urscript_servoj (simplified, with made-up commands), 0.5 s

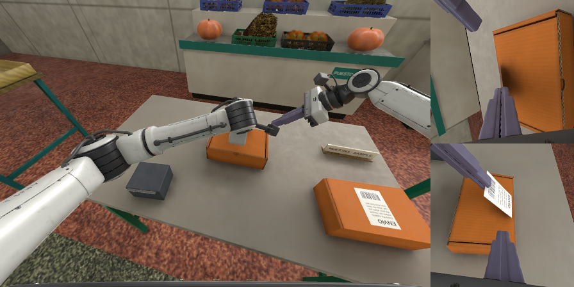R joints 72 54 -70 78 108 -63 -57, 599 -234 170, 29 59 -76, 94 -33 10, 0. L joints 68 2 -75 87 26 -81 -25, 589 -98 165, 69 -17 -71, -69 17 -71, 0. Torso joints 385. Base. Head 0 48. Camera 149 0 553, 67 0 -74, 0 -100 0
right: servoj([1.2512, 0.9399, -1.2161, 1.3672, 1.8765, -1.1073, -0.9951])
right: rq_move(255)
left: servoj([1.1823, 0.0359, -1.3172, 1.5125, 0.4519, -1.4224, -0.4432])
left: rq_move(255)
set_torso([0.385])
set_base([0.000, 0.000, 0.0000])
set_head([0.0005, 0.8361])

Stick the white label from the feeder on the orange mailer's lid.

right: servoj([1.2229, 0.8322, -1.2499, 1.3705, 1.7926, -1.0187, -0.9053])
left: servoj([1.0984, 0.0782, -1.4011, 1.5889, 0.3661, -1.4019, -0.3525])
set_torso([0.387])
set_base([0.000, 0.000, 0.0001])
